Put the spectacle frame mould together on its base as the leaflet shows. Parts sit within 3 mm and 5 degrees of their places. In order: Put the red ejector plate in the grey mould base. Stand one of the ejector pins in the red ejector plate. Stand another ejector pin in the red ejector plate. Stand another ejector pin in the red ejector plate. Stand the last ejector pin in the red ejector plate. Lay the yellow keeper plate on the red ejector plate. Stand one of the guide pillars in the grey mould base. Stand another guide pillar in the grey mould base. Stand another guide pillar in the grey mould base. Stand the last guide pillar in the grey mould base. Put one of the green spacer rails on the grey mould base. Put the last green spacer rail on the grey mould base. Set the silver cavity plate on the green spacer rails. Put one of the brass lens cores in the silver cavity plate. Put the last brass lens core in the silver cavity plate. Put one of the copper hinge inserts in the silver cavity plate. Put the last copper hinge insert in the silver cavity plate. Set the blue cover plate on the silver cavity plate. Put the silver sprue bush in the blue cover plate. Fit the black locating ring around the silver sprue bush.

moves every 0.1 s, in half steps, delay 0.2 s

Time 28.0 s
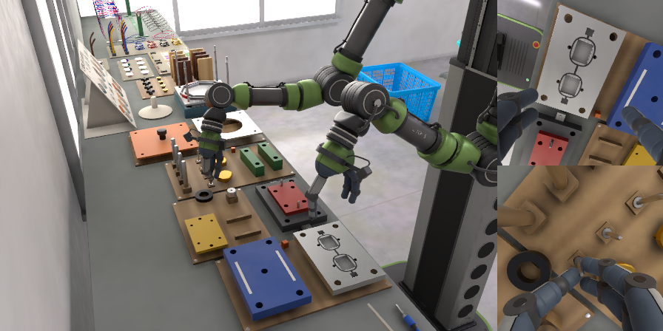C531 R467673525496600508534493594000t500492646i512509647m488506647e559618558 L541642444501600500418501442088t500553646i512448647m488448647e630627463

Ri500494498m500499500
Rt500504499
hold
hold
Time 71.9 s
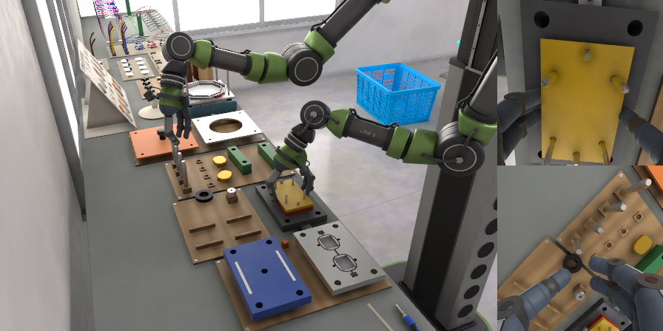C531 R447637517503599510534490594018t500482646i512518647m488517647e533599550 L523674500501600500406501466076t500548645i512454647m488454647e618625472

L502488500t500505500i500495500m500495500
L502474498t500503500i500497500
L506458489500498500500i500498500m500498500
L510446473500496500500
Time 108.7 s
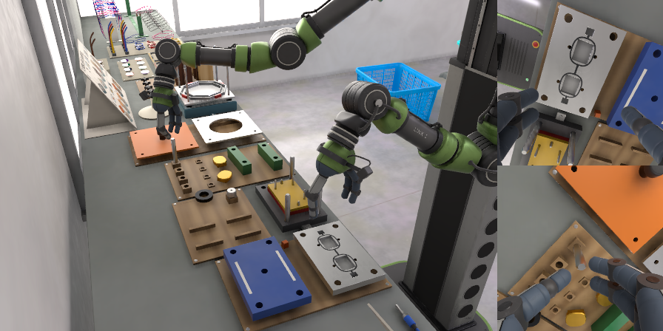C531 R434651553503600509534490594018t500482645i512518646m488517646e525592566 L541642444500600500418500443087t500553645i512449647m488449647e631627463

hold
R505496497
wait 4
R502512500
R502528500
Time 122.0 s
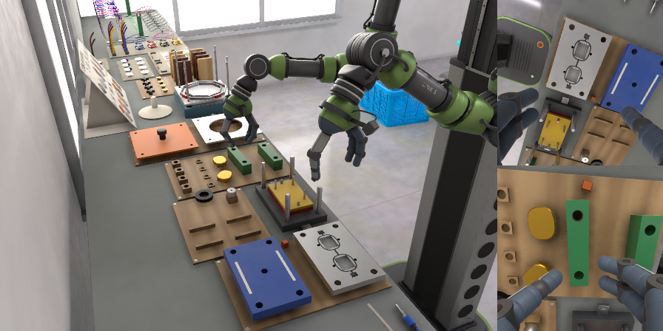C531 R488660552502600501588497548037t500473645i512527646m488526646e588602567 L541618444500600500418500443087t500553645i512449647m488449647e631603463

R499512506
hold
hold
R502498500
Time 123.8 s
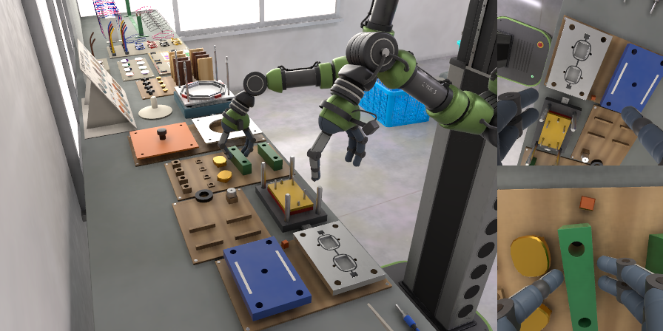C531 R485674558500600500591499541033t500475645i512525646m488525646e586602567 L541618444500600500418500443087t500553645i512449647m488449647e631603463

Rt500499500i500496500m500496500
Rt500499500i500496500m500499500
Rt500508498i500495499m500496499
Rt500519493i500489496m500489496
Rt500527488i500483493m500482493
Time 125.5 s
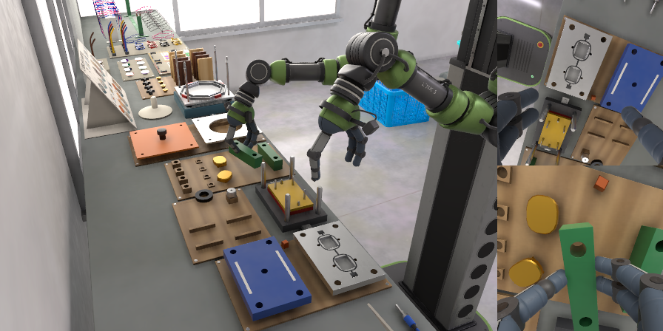C531 R490665551500600501574500567024t500480644i512521646m488521646e589603567 L541618444500600500418500443087t500553645i512449647m488449647e631603463

R534464454498450500500
R532464455500450498500
R534464456500450498500
R532462455500450498500
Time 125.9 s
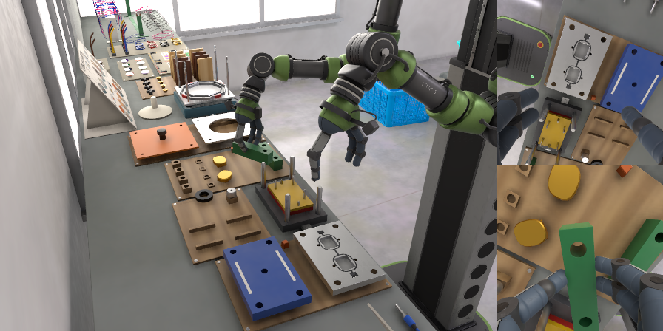C531 R495659543499600500553500584024t500480644i512521646m488521646e591603567 L541618444500600500418500443087t500553645i512449647m488449647e631603463

R534462456498450500500
R532462455498450500500
R534464456500450500500
R534464454500450500500
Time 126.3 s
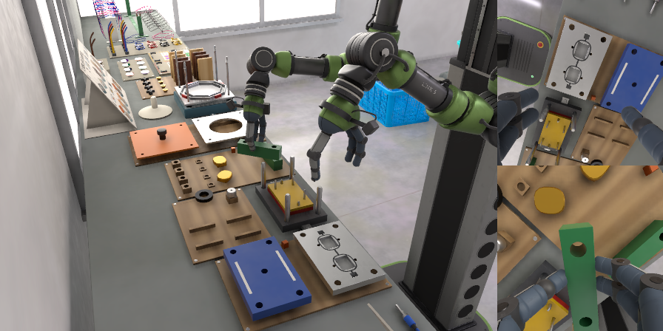C531 R500654536500600501528499596024t500480644i512521646m488521646e590603566 L541618444500600500418500443087t500553645i512449647m488449647e631603463

R534464452500452500500
R536464452500452498500
R537466450500450498500
R537472450500452498500
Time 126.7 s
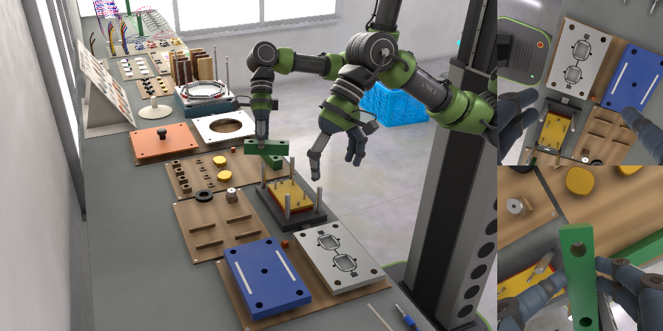C531 R505648529499600501502499600024t500480644i512521646m488521646e590603566 L541618444500600500418500443087t500553645i512449647m488449647e631603463

R534482452498456500500i500480492m500480492
R531494459498464500500
R522508472498472500500
R513516484500480498500
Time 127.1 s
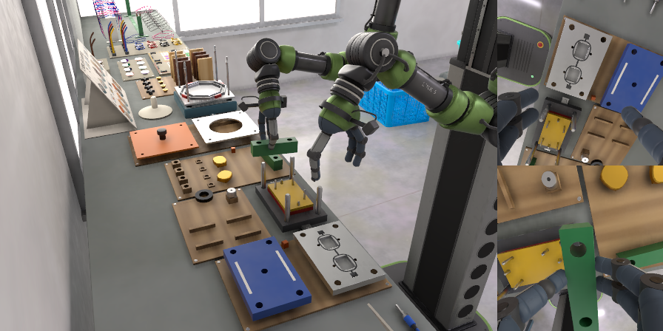C531 R510645522499600501479499598024t500480644i512521646m488521646e588602564 L541618444500600500418500443087t500553645i512449647m488449647e631603463

hold
hold
hold
hold
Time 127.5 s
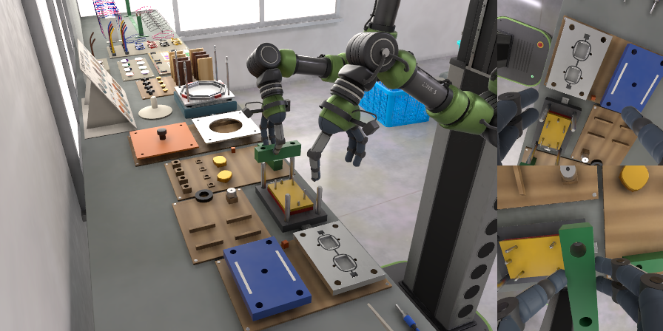C531 R512647518500600501466499594024t500480644i512521646m488521646e587602563 L541618444500600500418500443087t500553645i512449647m488449647e631603463

hold
R502500500502500498500
R502506498507500497500
R500508498
R500510498506500499500t500522491
R500508500
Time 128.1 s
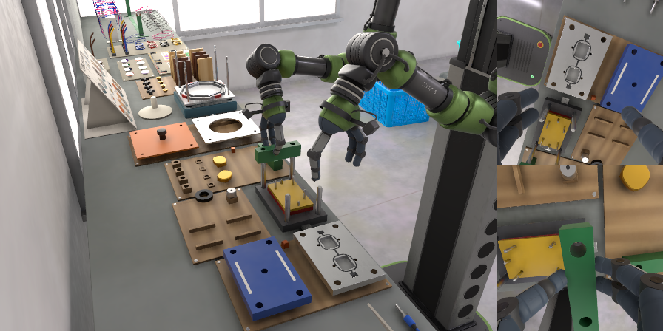C531 R512647518500600501465499594024t500480644i512521646m488521646e587602563 L541618444500600500418500443087t500553645i512449647m488449647e631603463

R502508500
R502508500
R504510501
hold
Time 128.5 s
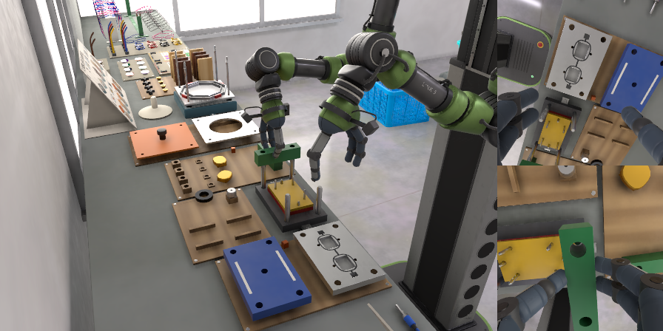C531 R512650518501600504465496594024t500480644i512521646m488521646e586602563 L541618444500600500418500443087t500553645i512449647m488449647e631603463

hold
hold
hold
R502512500
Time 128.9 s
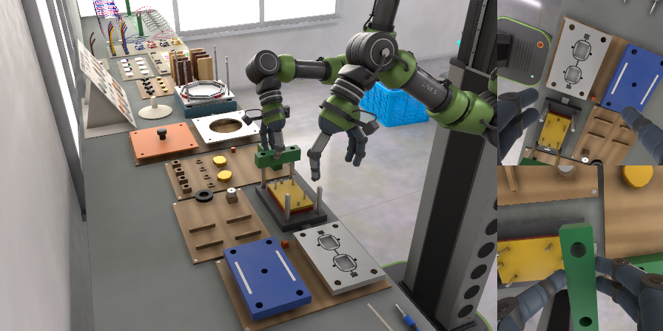C531 R512651518501600504465496594024t500480644i512521646m488521646e586602563 L541618444500600500418500443087t500553645i512449647m488449647e631603463

R502530500
R502558500
R502576500
R502580500
R502572500
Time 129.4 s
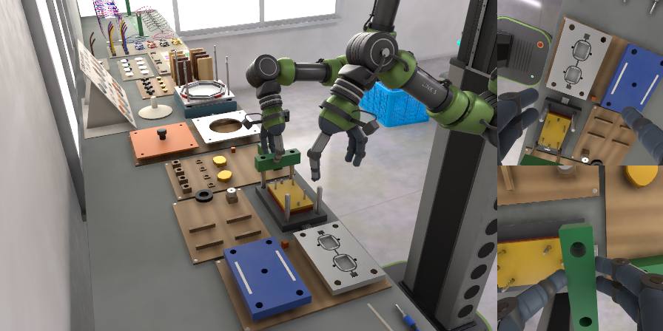C531 R512655518501600504465496594024t500480644i512521646m488521646e586602563 L541618444500600500418500443087t500553645i512449647m488449647e631603463

R502554500
R502536500
R502518500
R502506500500500498500
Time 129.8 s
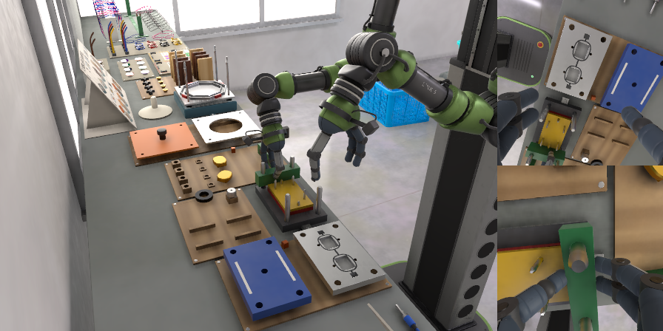C531 R512667518501600505465496594024t500480644i512521646m488521646e586602563 L541618444500600500418500443087t500553645i512449647m488449647e631603463

R502500500
hold
hold
hold
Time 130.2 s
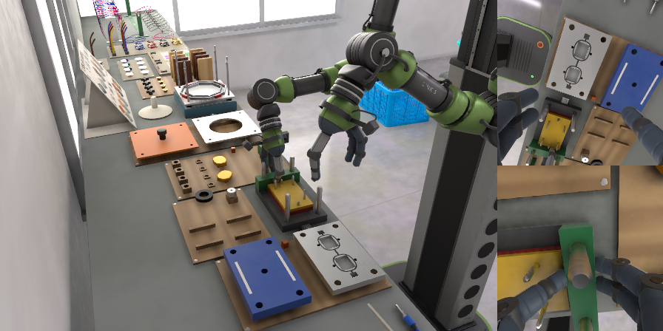C531 R512670518501600505465496594024t500480644i512521646m488521646e585602562 L541618444500600500418500443087t500553645i512449647m488449647e631603463

R502498500t500511497i500489497m500489497
Rt500499500i500499500m500499500
Rt500499500i500501500m500501500
R502500500t500498500i500503500m500503500
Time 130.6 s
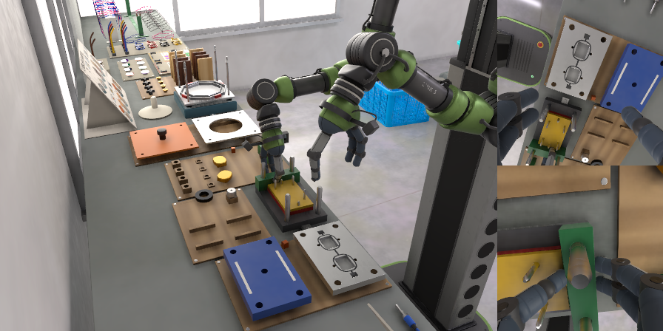C531 R512670518502600505465496594024t500480644i512521646m488521646e585602562 L541618444500600500418500443087t500553645i512449647m488449647e631603463

Rt500497500i500503500m500503500
R502498500500502502500
R502486500i500502500
R502474502
R502464509500512500500t500498500m500501500
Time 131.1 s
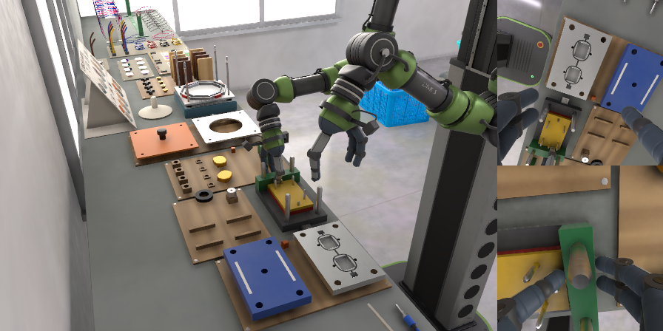C531 R512670518502600505465496594032t500476645i512524647m488525647e585602562 L541618444500600500418500443087t500553645i512449647m488449647e631603463

R502462521498524500500i500501500
R502472539498544500500m500501500
R502484560498558502500m500501500
R502496572500572502500
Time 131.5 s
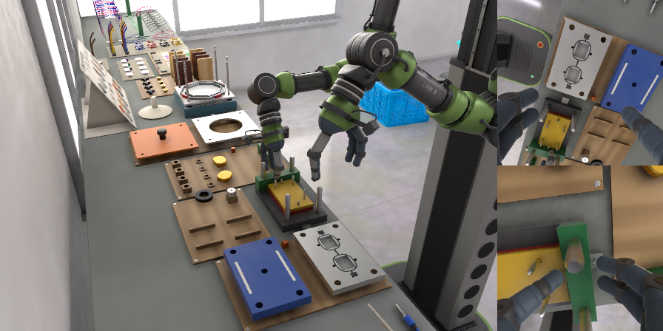C531 R512666519501600504470496595035t500474645i512526647m488525647e587602563 L541618444500600500418500443087t500553645i512449647m488449647e631603463

R502502580499580504500
R502506580499584504500
R500506582499586504500
R500508580500586502500
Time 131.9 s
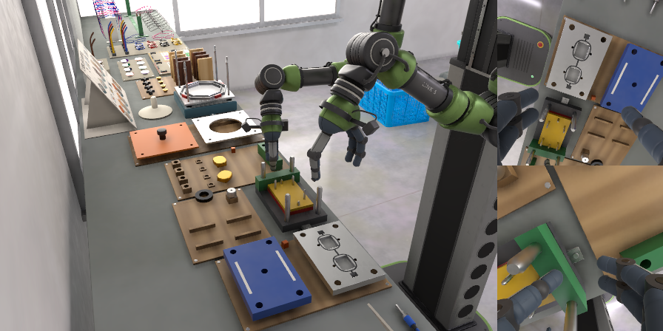C531 R512664529502600503505497600036t500473645i512526647m488526647e595603567 L541618444500600500418500443087t500553645i512449647m488449647e631603463

R500508580500586502500
R500508580499584504500
R502508582501584504500
R500508580501580504500
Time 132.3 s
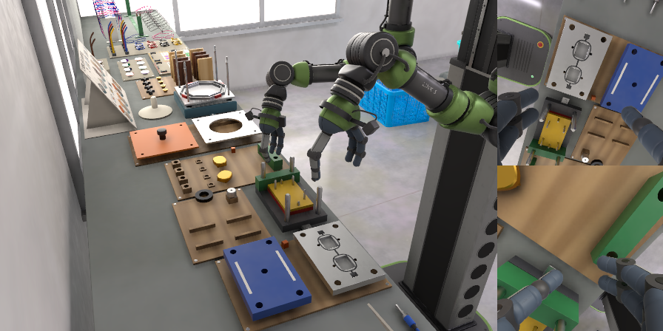C531 R512666542502600501550498587036t500473645i512526647m488526647e605603568 L541618444500600500418500443087t500553645i512449647m488449647e631603463

R501506574501574504500
R502506562500558502500
R501504547500544502500
R500502529
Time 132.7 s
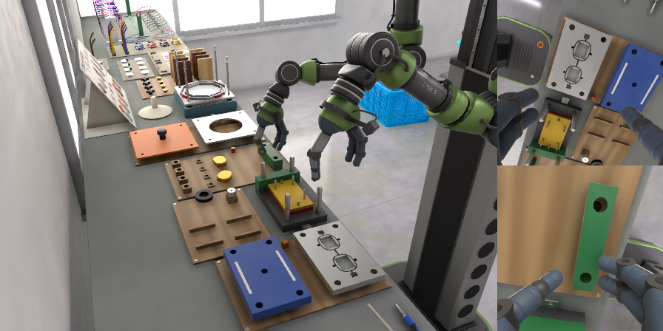C531 R512667554501600500583499556036t500473645i512526647m488526647e612602568 L541618444500600500418500443087t500553645i512449647m488449647e631603463

R501500515502514500500
hold
hold
hold
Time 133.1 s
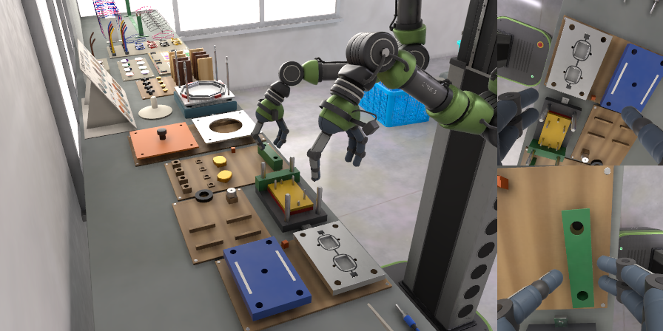C531 R511668560500600499592500539036t500473645i512526647m488526647e613602567 L541618444500600500418500443087t500553645i512449647m488449647e631603463

hold
R502514500
R500528500
R500538500
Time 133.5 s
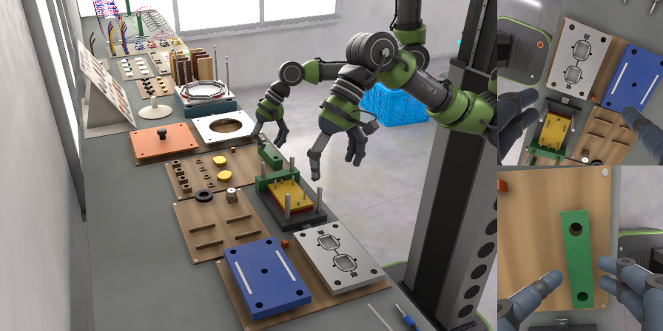C531 R511668560500600500592500539036t500473645i512526647m488526647e613602568 L541618444500600500418500443087t500553645i512449647m488449647e631603463

R500536500
R502526500
hold
hold
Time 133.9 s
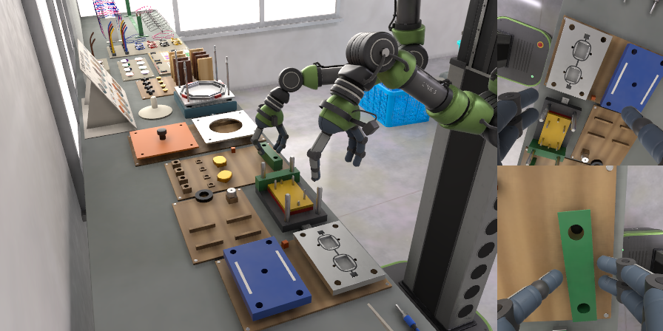C531 R511673560500600500592500539036t500473645i512526647m488526647e612602568 L541618444500600500418500443087t500553645i512449647m488449647e631603463

hold
R502498500
hold
Rt500504501i500495500m500495500
hold
Rt500504500i500495500m500495500
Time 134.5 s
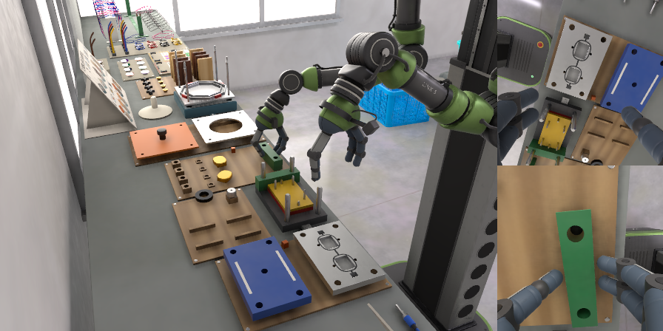C531 R511674560500600500592500539036t500473645i512526647m488526647e612602568 L541618444500600500418500443087t500553645i512449647m488449647e631603463

Rt500506500i500495500m500495500
Rt500501500i500499500m500498500
Rt500510497i500493498m500493498
Rt500519492i500486495m500486495
Rt500526488i500480492m500480492
R502492500500498502500
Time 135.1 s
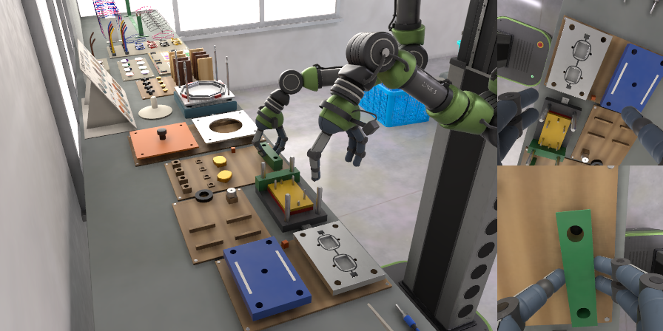C531 R511674560500600500592500539026t500478646i512521647m488521647e612602568 L541618444500600500418500443087t500553645i512449647m488449647e631603463

R502478500500496502500i500479492m500479492
R502456498500488502500
R503432496500478500500
R504416493500470500500
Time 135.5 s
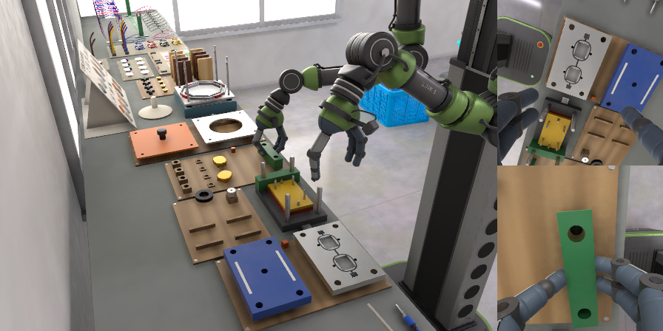C531 R511673560500600500592500540024t500480645i512521646m488521647e613602568 L541618444500600500418500443087t500553645i512449647m488449647e631603463

R505408487500464500500
R507412477500464500500
R511422468500464500500
R513434458500466500500
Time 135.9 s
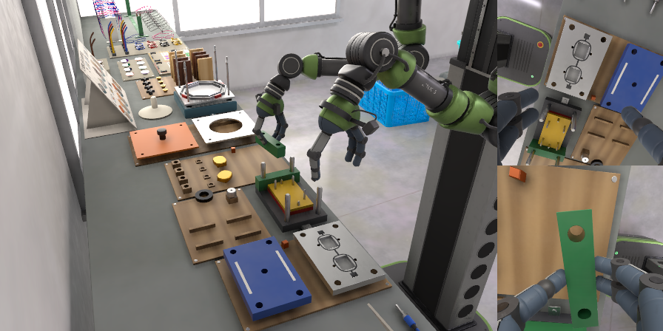C531 R511661559500600500584500554024t500480645i512521646m488521647e613602567 L541618444500600500418500443087t500553645i512449647m488449647e631603463

R515444446500464500500
R517454436500464500500
R519464428500462500500
R520474420498460500500
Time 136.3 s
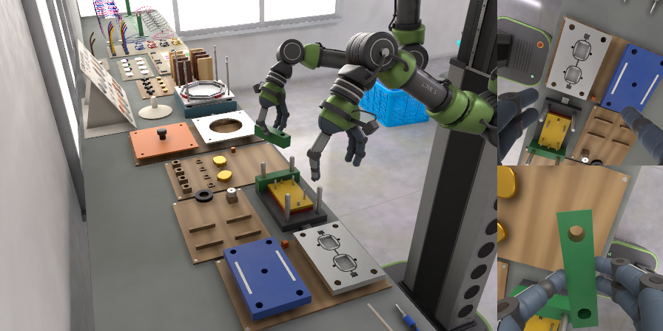C531 R513652553499600500574500567024t500480645i512521646m488521647e613602568 L541618444500600500418500443087t500553645i512449647m488449647e631603463

R524482413498458500500
R525488407498454500500
R526492401500452500500
R527496397500450500500
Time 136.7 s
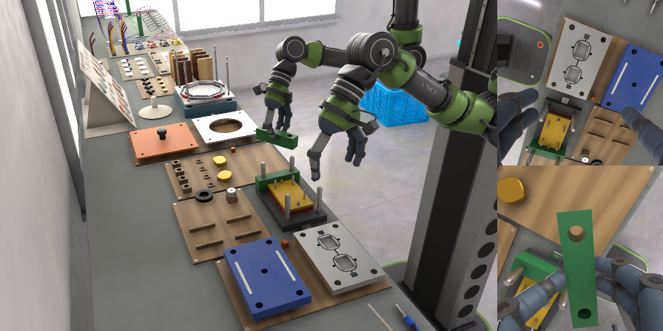C531 R516647540499600500556500583024t500480645i512521646m488521647e611602570 L541618444500600500418500443087t500553645i512449647m488449647e631603463

R528496393500450500500
R528496393498448500500
R526496393498448500500
R528496392498448500500
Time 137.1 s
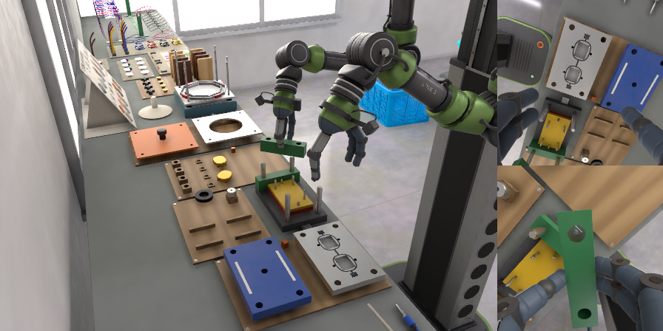C531 R520647525499600501534500594024t500480645i512521646m488521647e607603570 L541618444500600500418500443087t500553645i512449647m488449647e631603463

R529496390500448500500
R529496388500448500500
R530496386500448500500
R529496388498450500500
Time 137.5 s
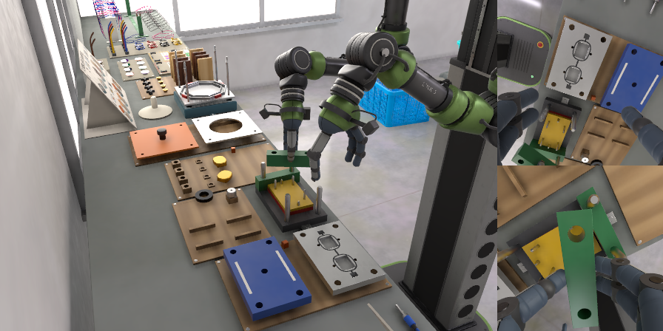C531 R524647506499600501503499600024t500480645i512521646m488521647e600603568 L541618444500600500418500443087t500553645i512449647m488449647e631603463

R528496392498454500500
R526496405498460500500
R522498425498470500500t500523490
R514500452498480500500
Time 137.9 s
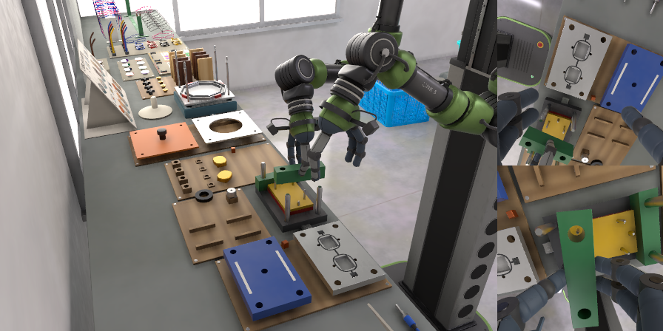C531 R528647488499600500476499597024t500480645i512521646m488521647e591603562 L541618444500600500418500443087t500553645i512449647m488449647e631603463

R509500475
hold
R502496498
hold
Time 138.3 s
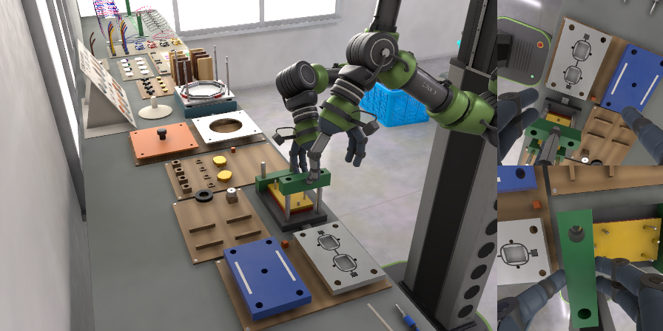C531 R530647480499600500466500594024t500480645i512521646m488521647e587602556 L541618443500600500418500443087t500553645i512449647m488449647e631603463

R500496500500500500500
hold
R500502500502500500500
R500506500
R500510500504500501500
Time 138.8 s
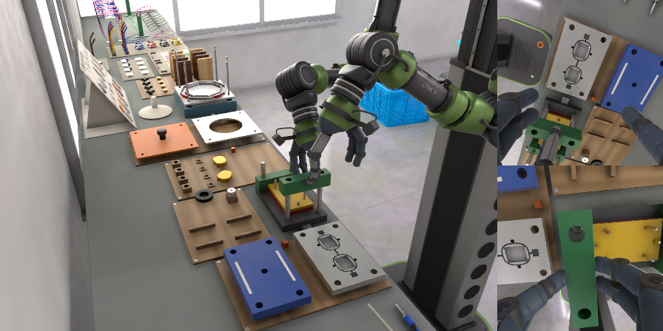C531 R530647480499600500465500594024t500480645i512521646m488521647e587602556 L541618444500600500418500443087t500553645i512449647m488449647e631603463

R500510500
R500510500
R502508500
R502508500
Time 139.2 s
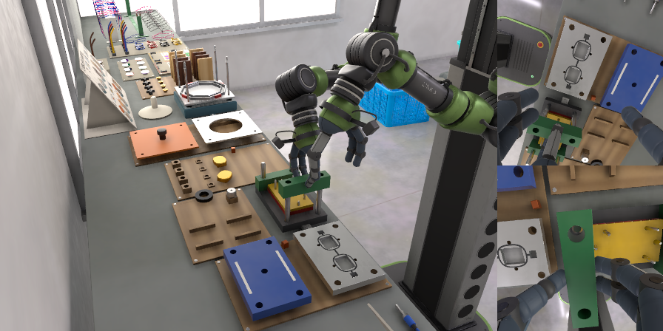C531 R530649480499600501465498594024t500480645i512521646m488521647e586601555 L541618444500600500418500443087t500553645i512449647m488449647e631603463

R502508500
R502506502
hold
hold
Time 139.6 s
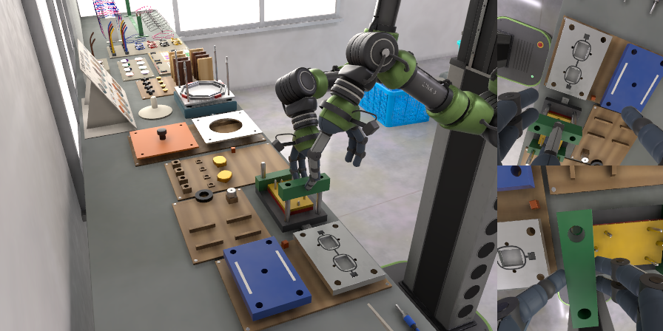C531 R530651480499600502465498594024t500480645i512521646m488521647e586601555 L541618444500600500418500443087t500553645i512449647m488449647e631603463

hold
R502500500
R502512500
R502530500
R502556500
